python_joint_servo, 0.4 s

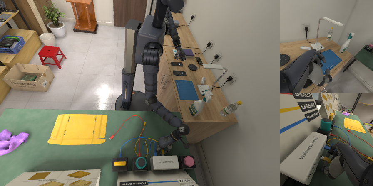R joints 12 16 40 88 -43 -104 118, 307 -652 32, 13 -44 -89, -96 -28 0, 4, tips 19 32 107, 18 59 108, 6 45 62, -10 44 55, -22 42 50. L joints 58 94 -99 139 -138 4 -101, 327 180 160, -9 -76 -64, -99 11 0, 13, tips 18 -27 106, 17 -67 108, 6 -44 74, -10 -40 66, -21 -39 60. Torso joints 775. Base. Camera 86 -864 917, -3 59 -81, 96 23 13
right.servo_j([0.217, 0.272, 0.696, 1.543, -0.746, -1.807, 2.066])
right.gripper.move(0.004)
right.move_thumb(0.019, 0.032, 0.107)
right.move_index(0.018, 0.059, 0.108)
right.move_middle(0.006, 0.045, 0.062)
right.move_ring(-0.010, 0.044, 0.055)
right.move_little(-0.022, 0.042, 0.050)
left.servo_j([1.011, 1.642, -1.732, 2.432, -2.402, 0.064, -1.759])
left.gripper.move(0.013)
left.move_thumb(0.018, -0.027, 0.106)
left.move_index(0.017, -0.067, 0.108)
left.move_middle(0.006, -0.044, 0.074)
left.move_ring(-0.010, -0.040, 0.066)
left.move_little(-0.021, -0.039, 0.060)
torso.move(0.775)
base.move(0.000, 0.000, 0.000)

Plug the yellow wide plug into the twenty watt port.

right.servo_j([0.237, 0.291, 0.698, 1.506, -0.743, -1.794, 2.069])
right.gripper.move(0.000)
right.move_thumb(0.019, 0.041, 0.102)
right.move_index(0.020, 0.049, 0.102)
right.move_middle(0.006, 0.044, 0.063)
right.move_ring(-0.011, 0.044, 0.055)
right.move_little(-0.021, 0.041, 0.051)
left.servo_j([1.012, 1.641, -1.731, 2.432, -2.401, 0.065, -1.759])
left.move_thumb(0.017, -0.027, 0.106)
left.move_index(0.017, -0.067, 0.107)
left.move_middle(0.006, -0.044, 0.075)
left.move_ring(-0.010, -0.041, 0.065)
left.move_little(-0.021, -0.039, 0.059)
